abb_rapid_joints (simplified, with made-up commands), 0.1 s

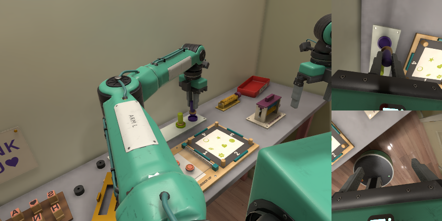R joints 106 61 -88 122 -75 99 -117, 465 -275 177, 0 0 -100, 0 -100 0, 110. L joints 94 9 -91 59 93 -91 -15, 724 19 88, 0 1 -100, -91 -41 0, 21. Torso joints 506. Camera 2 282 518, 84 -17 -51, -24 -97 -7
T_ROB_R: MoveAbsJ [105.6,60.6,-87.9,121.9,-75.1,99.1,-117.3], v10, fine, tool0;
T_ROB_R: g_MoveTo 110.0;
T_ROB_L: MoveAbsJ [93.5,8.8,-91.1,59.2,92.8,-91.3,-15.1], v10, fine, tool0;
T_ROB_L: g_MoveTo 20.7;
Set_torso [505.7];

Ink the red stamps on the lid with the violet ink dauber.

T_ROB_R: MoveAbsJ [105.4,60.6,-88.0,122.1,-75.4,98.9,-117.2], v30, fine, tool0;
T_ROB_L: MoveAbsJ [94.4,15.3,-90.6,72.2,93.5,-91.8,-8.6], v600, fine, tool0;
T_ROB_L: g_MoveTo 17.8;
Set_torso [508.2];
